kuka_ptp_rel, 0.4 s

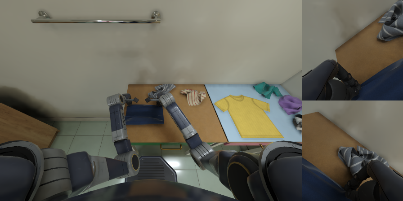R joints 9 20 -38 87 -4 -70 33, 527 -57 807, 0 5 -100, 100 1 0, 0, tips 16 39 125, 25 48 125, 8 50 125, -10 43 56, -22 42 51. L joints -55 24 68 92 -10 -66 -15, 525 163 807, 0 -5 -100, -100 0 0, 0, tips 16 -44 124, 25 -48 125, 8 -48 125, -10 -43 56, -22 -42 51. Torso joints 596. Base. Head 0 54. Camera 106 0 1447, 58 0 -82, 0 -100 0

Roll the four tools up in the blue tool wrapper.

R: PTP_REL {A1 -0.08, A2 -0.35, A3 0.13, A4 4.04, A5 -0.13, A6 -3.77, A7 -0.35}
L: PTP_REL {A1 -1.33, A2 -0.55, A3 -0.14, A4 4.17, A5 -0.10, A6 -3.66, A7 0.80}
L: GRIP(0.5)
